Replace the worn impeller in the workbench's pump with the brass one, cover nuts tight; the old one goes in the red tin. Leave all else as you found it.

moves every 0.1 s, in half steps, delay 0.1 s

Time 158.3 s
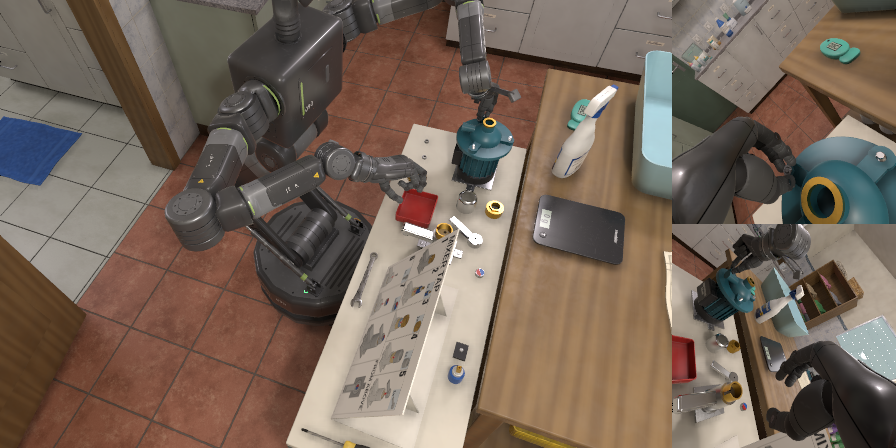C556 R532730426543588481583469546035t515522624i523572626m506572625r490540566l479539559e423696387 L595753513500600500451500413006t510465625i524444625m506443625r490458559l478459553e576684567

L502496502500418500500
L504496501500456500500t508492498
hold
Lt503493498
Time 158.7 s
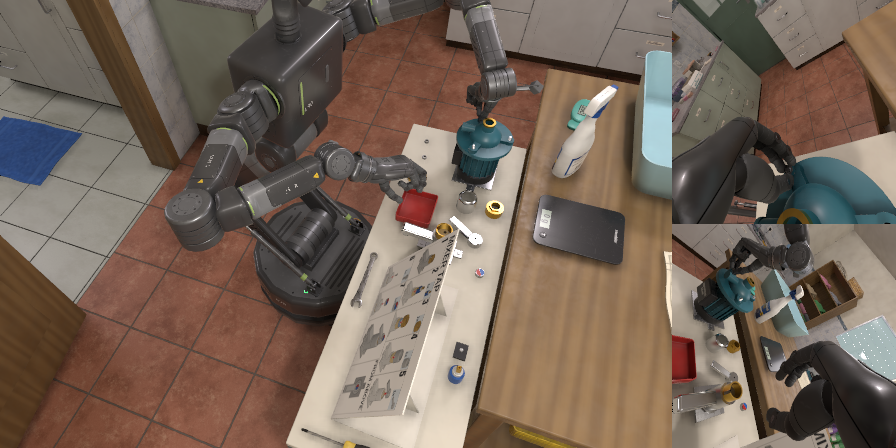C556 R532730426543588482583469546035t515522624i523572626m506572625r490540566l479539559e423696387 L595752513500600500496500400005t510463624i524443625m506444625r490458558l478459553e575681557

hold
hold
L502496502498506500500t502496499i500502499m500502499
L502496502498518500500t501499500i500501500m500501500e497490506
L502494502498554500500t500501500i500499500m500499500
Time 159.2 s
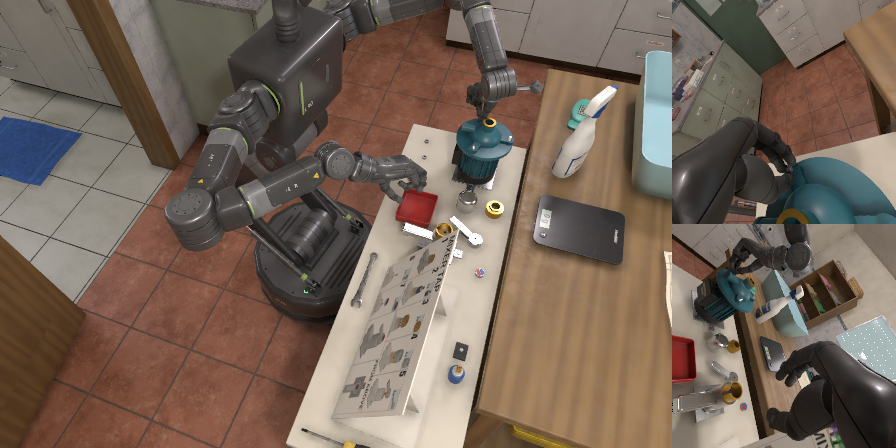C556 R532730426543588482583469546035t515522624i523572626m506572625r490540566l479539559e423696387 L595752513500600500495500400005t509463624i524443625m506444625r490458558l478459553e575681557

L502492500500592500500t501501500i500499500m500498500e492474535
L500494500500620500500t501502500i500498500m500498500e491472557
L500496502500626500500t501502500i500497500m500498500
L498498502500626500500t502506500i500494500m500495500r500500502l500500502
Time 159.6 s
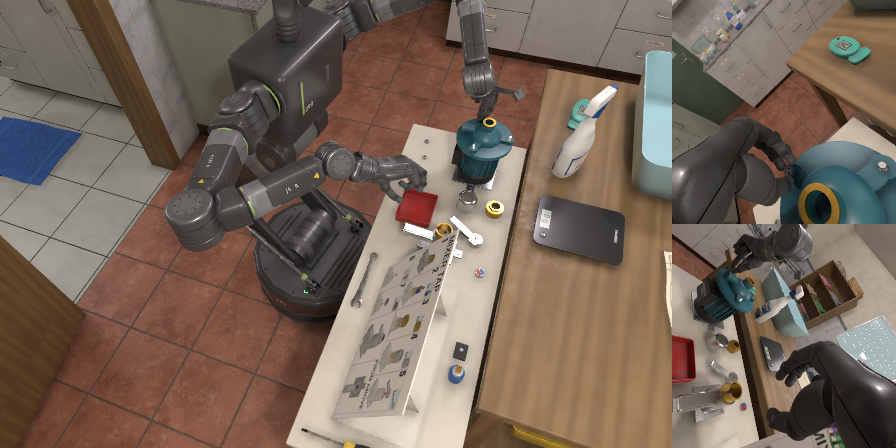C556 R532730426543588482583469546035t515522624i523572626m506572625r490540566l479539559e423696387 L596752512500600500440500420010t510466624i524441625m506441626r490458558l478459553e574677563

L498498502500624500500t504506500i500496500m500494500e492522612
L498498502500626500500t504504500i500497500m500496500r500503504l501502503
L498498502500626500500t503501500m500499500r500502504l501502503e479552632
L500498502500624500500r500501505l500500503
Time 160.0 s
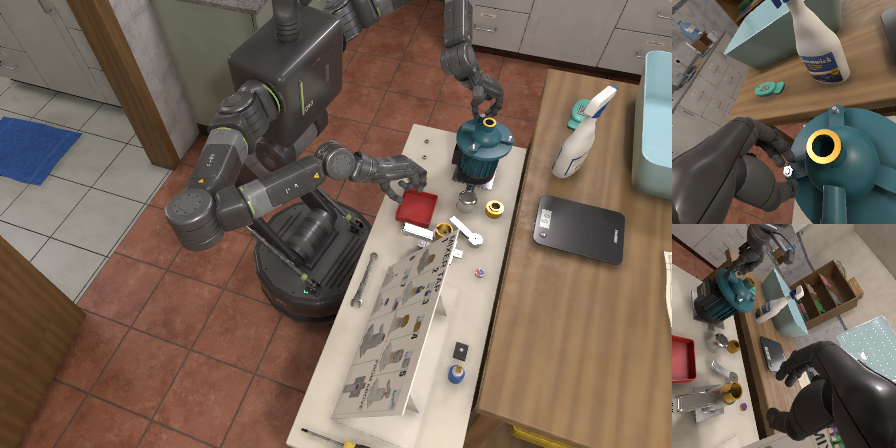C556 R532730426543588482583469546035t515522624i523572626m506572625r490540566l479539559e423696387 L595752512500600500401500489021t514472624i524436625m506435625r490460561l479460555e572679582

L499500504500620500500t501499500l500500503
L500500502498610500500r500500502
L500500502498600500500r500500501
L500502500498584500500t500497500i500503500m500504500l500501501
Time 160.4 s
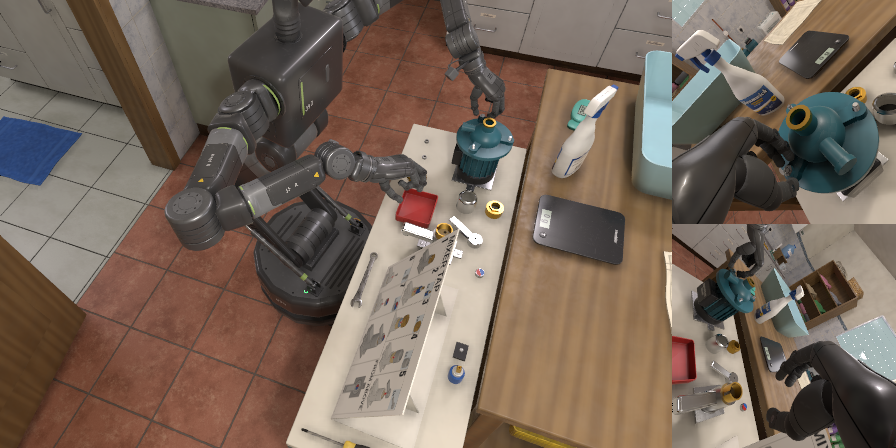C556 R532730427543588482583469546035t515522624i523572626m506572625r490540566l479539559e423696387 L595752512500600501420499560020t515471624i524436625m506436625r490460565l479460559e565688603

L502500500498552500500t500495500i500505500m500505500
Lt500495500m500505500
Lt500495500i500505500m500506500
Lt500501500i500505500m500505500
